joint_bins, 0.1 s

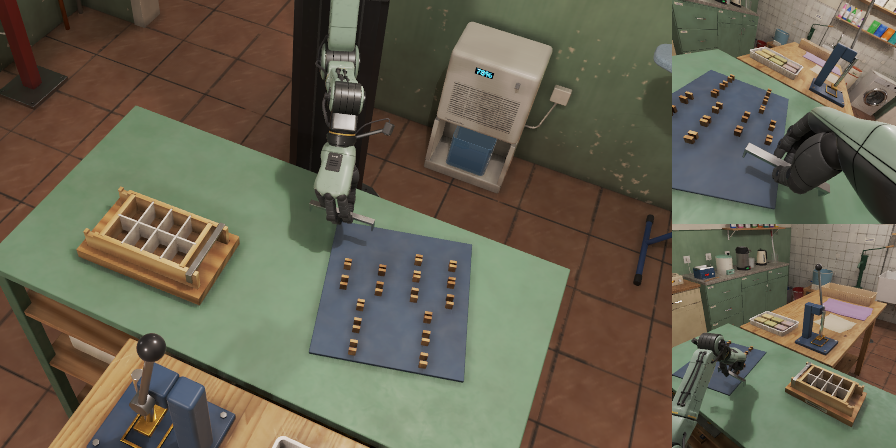R joints -2 -2 123 -4 -85 26, 547 31 97, 4 21 -98, 93 -36 -4, 10, tips 19 42 148, 30 70 149, 8 71 149, -14 52 67. Torso joints 730. Base. Camera 1602 -65 1333, -64 4 -77, -2 100 7

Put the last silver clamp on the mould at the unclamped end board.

137 132 128 126 121 133 0 128 128 128 128 128 128 128 128 128 128 128 128 128 128 128 128
